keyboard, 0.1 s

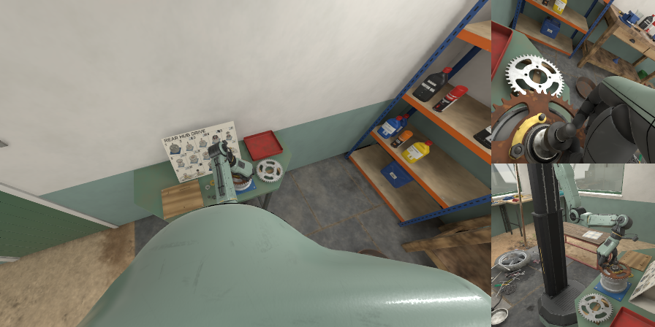R -16 849 458, -8 100 1, 99 8 -11, 5, tips 22 39 128, 24 73 130, 8 53 89, -13 48 79. Base. Head -14 58. Camera 993, 0 84 53, 100 0 0

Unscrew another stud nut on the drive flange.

> x4 thumb 0 2 0 index 0 -2 0
